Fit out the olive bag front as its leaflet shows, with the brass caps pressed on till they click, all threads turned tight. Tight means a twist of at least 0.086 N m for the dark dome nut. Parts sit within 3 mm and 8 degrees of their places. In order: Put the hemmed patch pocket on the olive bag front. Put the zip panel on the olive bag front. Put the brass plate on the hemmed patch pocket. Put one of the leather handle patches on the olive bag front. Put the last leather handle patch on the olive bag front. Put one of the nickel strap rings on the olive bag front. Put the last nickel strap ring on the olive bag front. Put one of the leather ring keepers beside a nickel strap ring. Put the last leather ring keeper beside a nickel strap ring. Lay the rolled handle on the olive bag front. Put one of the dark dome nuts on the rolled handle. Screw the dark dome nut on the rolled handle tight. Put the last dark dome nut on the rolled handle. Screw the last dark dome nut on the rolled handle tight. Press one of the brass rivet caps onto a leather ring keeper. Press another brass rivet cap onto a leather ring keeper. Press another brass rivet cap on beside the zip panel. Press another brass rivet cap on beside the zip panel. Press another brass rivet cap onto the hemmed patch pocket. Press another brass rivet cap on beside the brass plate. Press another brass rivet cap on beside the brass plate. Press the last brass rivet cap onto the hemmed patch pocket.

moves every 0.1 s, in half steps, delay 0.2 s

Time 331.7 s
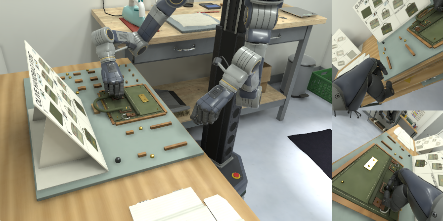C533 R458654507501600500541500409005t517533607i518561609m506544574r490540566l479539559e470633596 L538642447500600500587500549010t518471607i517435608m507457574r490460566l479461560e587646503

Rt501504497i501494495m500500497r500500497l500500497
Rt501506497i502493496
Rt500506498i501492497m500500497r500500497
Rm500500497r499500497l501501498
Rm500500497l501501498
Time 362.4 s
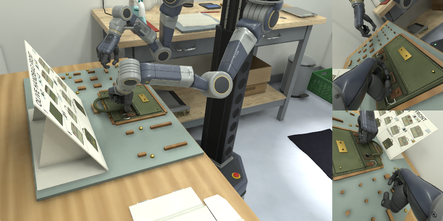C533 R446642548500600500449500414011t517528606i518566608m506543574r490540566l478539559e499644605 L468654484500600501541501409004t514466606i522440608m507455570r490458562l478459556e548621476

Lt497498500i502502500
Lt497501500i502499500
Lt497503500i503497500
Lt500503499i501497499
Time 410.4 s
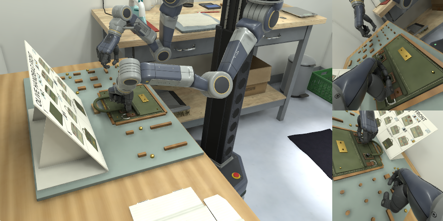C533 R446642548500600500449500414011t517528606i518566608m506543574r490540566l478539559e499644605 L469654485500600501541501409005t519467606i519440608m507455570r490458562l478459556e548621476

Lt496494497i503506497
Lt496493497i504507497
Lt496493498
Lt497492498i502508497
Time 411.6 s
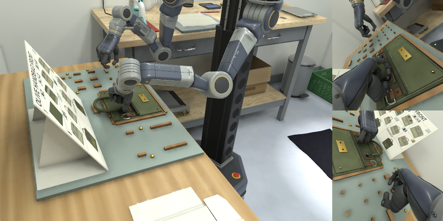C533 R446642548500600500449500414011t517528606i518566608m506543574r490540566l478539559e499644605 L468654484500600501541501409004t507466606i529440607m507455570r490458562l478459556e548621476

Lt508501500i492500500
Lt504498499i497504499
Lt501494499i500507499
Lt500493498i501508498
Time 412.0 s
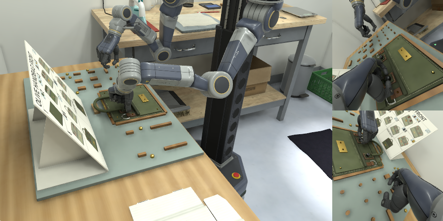C533 R446642548500600500449500414011t517528606i518566608m506543574r490540566l478539559e499644605 L469654485500600501541501409009t518469606i518436608m507455570r490458562l478459556e548621476

Lt499495499
Lt498495498i501506498
Lt497494498i502506498
Lt496494498i503506498
Lt496493498i504507498
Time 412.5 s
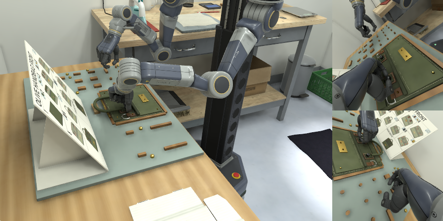C533 R446642548500600500449500414011t517528606i518566608m506543574r490540566l478539559e499644605 L469654485500600501541501409005t518467606i518440608m507455570r490458562l478459556e548620476

Lt497493498i504507498
Lt497492497i503507497
Li501507497
Li500507497
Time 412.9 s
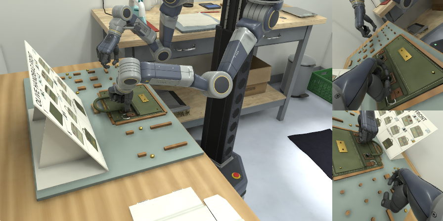C533 R446642548500600500449500414011t517528606i518566608m506543574r490540566l478539559e499644605 L468654485500600501541501409003t514466607i523441609m507455570r490458562l478459556e548620476

Lt496499499i502501499
Lt494501499i503498499
Lt496502500
Lt502503500i499495500
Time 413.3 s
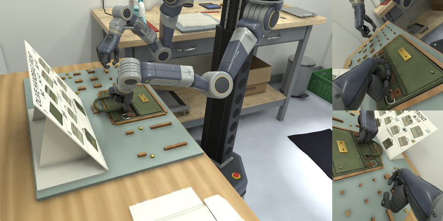C533 R446642548500600500449500414011t517528606i518566608m506543574r490540566l478539559e499644605 L469654485500600501541501409001t511465607i527443608m507455570r490458562l478459556e548621476

Lt508504500i494495500
Lt511503500i490495501
Lt509502500i491498500
Lt506499500i495502500
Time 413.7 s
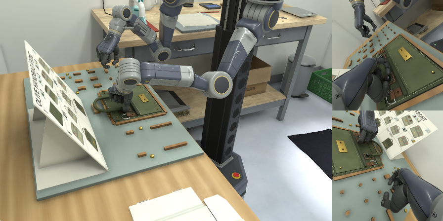C533 R446642548500600500449500414011t517528606i518566608m506543574r490540566l478539559e499644605 L468654485500600501541501409006t510467606i527438607m507455570r490458562l478459556e548620476

Lt502496499i499506499
Lt500493498i500509498
Li501507498
Lt498495498
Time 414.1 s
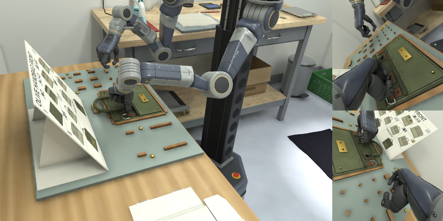C533 R446642548500600500449500414011t517528606i518566608m506543574r490540566l478539559e499644605 L469654485500600501541501409006t519468606i518438608m507455570r490458562l478459556e548620476

Lt498494498i502506498
Lt497494498i503506498
Lt496494498i503506498
Lt495493498i503507498
Li503507497
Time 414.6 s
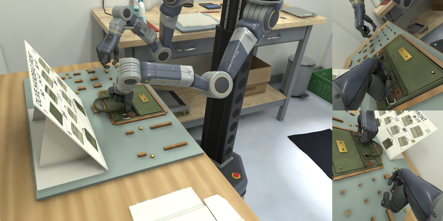C533 R446642548500600500449500414011t517528606i518566608m506543574r490540566l478539559e499644605 L468654485500600501541501409004t518467607i519440608m507455570r490458562l478459556e548620476

Lt497492497i502508497
hold
Lt499494498i499505498
Lt498498499i501501499
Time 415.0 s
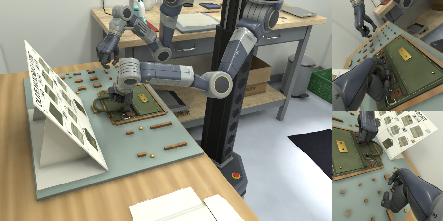C533 R446642548500600500449500414011t517528606i518566608m506543574r490540566l478539559e499644605 L469654485500600501541501409002t512466607i526442608m507455570r490458562l478459556e548620476

Lt495501500i502497500
Lt496502500i503497500
Lt500503500i500495500
Lt506504500i496495500
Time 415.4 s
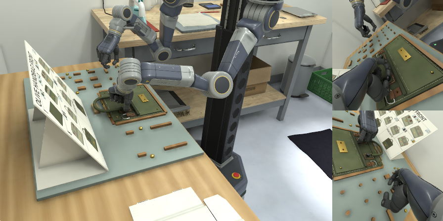C533 R446642548500600500449500414011t517528606i518566608m506543574r490540566l478539559e499644605 L469654484500600501541501409000t509464606i528443608m507455570r490458562l478459556e548621476

Lt509504500i491495500
Lt509503500i491497500
Lt499500500i499500500m500500501
Lt502502500i498499500m500501504r500501503l500500502
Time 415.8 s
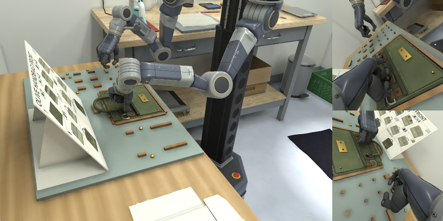C533 R446642548500600500449500414011t517528606i518566608m506543574r490540566l478539559e499644605 L469654485500600501541501409007t512468606i525437608m507455570r490458562l478459556e548620476

Li498499500r500502504
Lt503496500i496504500m499501504l501502504
Li498505500
Lt501496500i500505500
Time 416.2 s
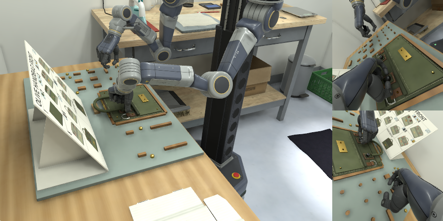C533 R446642548500600500449500414011t517528606i518566608m506543574r490540566l478539559e499644605 L468654485500600501541501409010t516470606i520435608m507456573r490459564l478459557e548620476

Lt501501500i501506500
Lt501500499i501503498m500500499l500500499
Lt501498498i501504497m500500497r500499498l500500498
Lt500497498r500500497l500500497
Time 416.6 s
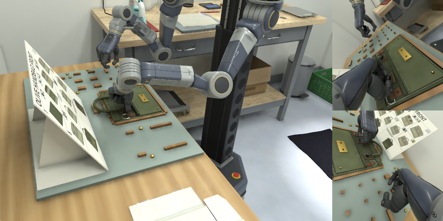C533 R446642548500600500449500414011t517528606i518566608m506543574r490540566l478539559e499644605 L469654485500600501541501409004t517467607i518439609m506456574r490460566l479461560e548620476

Lt500495498i500504498m500500497
Li500505498m500500497r500500497l501499497
Lt500495498i500506498m500500497r500500497
Lt500494498i501507498m500500497l501499498
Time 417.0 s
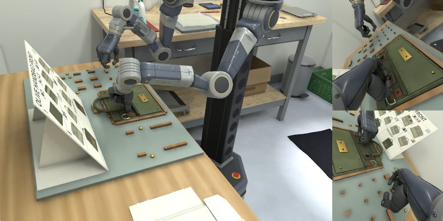C533 R446642548500600500449500414011t517528606i518566608m506543574r490540566l478539559e499644605 L468654485500600501541501409004t518467606i519440607m506456572r490460564l479461558e548620476

Lm500500497r500500497l500500498
Lt500493497i501507497m500500497l500500498
Lt501492496i502508496m500500497r500500497l500500498
Lm500500497r500499498l500499498
